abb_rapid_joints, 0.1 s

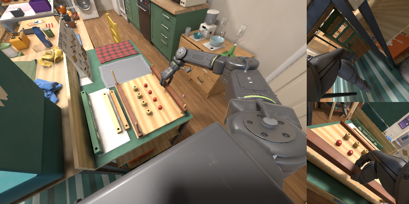R joints 68 57 -84 66 126 -72 -93, 515 -339 905, -1 4 -100, 2 100 4, 20, tips 13 23 104, 20 55 106, 7 56 105, -9 36 47, -18 35 43. L joints -64 54 -13 117 -49 -29 97, 141 320 716, 0 0 -100, -100 0 0, 81, tips 13 10 103, 18 -89 104, 3 -90 105, -11 -90 102, -24 -88 86. Torso joints 767. Base. Camera 115 -34 1431, 50 -26 -83, -47 -88 0
T_ROB_R: MoveAbsJ [68.0,57.5,-84.4,65.6,125.6,-71.8,-93.2], vmax, fine, tool0;
T_ROB_R: g_MoveTo 19.8;
T_ROB_R: Set_thumb [13.4,23.0,104.1];
T_ROB_R: Set_index [20.4,55.4,105.6];
T_ROB_R: Set_middle [7.1,55.5,105.0];
T_ROB_R: Set_ring [-8.8,36.0,46.7];
T_ROB_R: Set_little [-18.3,34.7,43.0];
T_ROB_L: MoveAbsJ [-64.2,53.8,-12.7,117.0,-49.2,-29.2,97.0], vmax, fine, tool0;
T_ROB_L: g_MoveTo 80.6;
T_ROB_L: Set_thumb [12.7,10.3,103.3];
T_ROB_L: Set_index [17.7,-89.0,104.3];
T_ROB_L: Set_middle [3.3,-89.5,105.3];
T_ROB_L: Set_ring [-10.6,-90.1,102.1];
T_ROB_L: Set_little [-23.7,-87.9,85.7];
Set_torso [766.7];
Set_base [0.0,0.0,0.0];

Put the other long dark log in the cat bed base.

T_ROB_R: MoveAbsJ [67.8,56.9,-84.4,64.5,125.8,-72.5,-93.3], vmax, fine, tool0;
T_ROB_R: g_MoveTo 5.2;
T_ROB_R: Set_thumb [17.5,57.1,88.1];
T_ROB_R: Set_index [17.5,37.4,99.2];
T_ROB_R: Set_middle [4.7,37.7,97.1];
T_ROB_R: Set_ring [-9.0,36.2,46.3];
T_ROB_R: Set_little [-17.9,34.7,43.1];
T_ROB_L: MoveAbsJ [-64.2,53.8,-12.7,117.0,-49.2,-29.1,97.0], vmax, fine, tool0;
